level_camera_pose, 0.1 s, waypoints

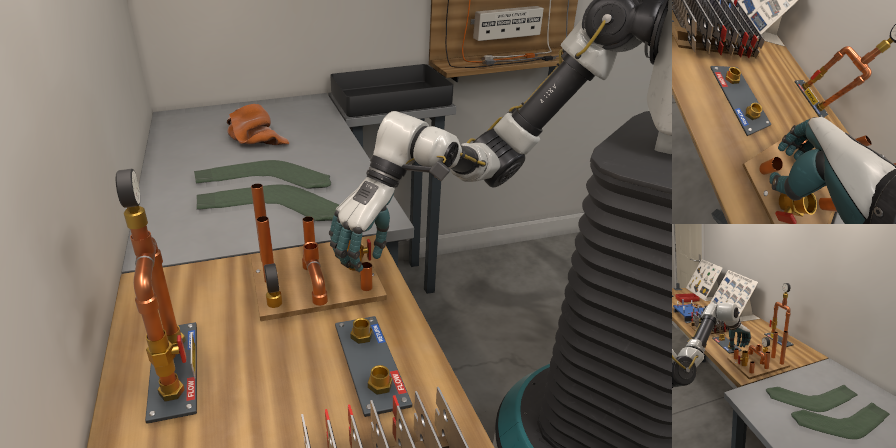R 30 568 824, 0 100 0, -74 0 -67, 35, tips 15 22 124, 21 71 125, 4 72 125, -12 72 122, -28 74 109. Base. Camera 1447, -2 52 86, 100 4 0
R507642456500600500426500433035t500500500i500500500m500500500r500500500l500500500 B500500500

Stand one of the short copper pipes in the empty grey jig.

R508647456500600500426500433032t500504500i500498500m500499500
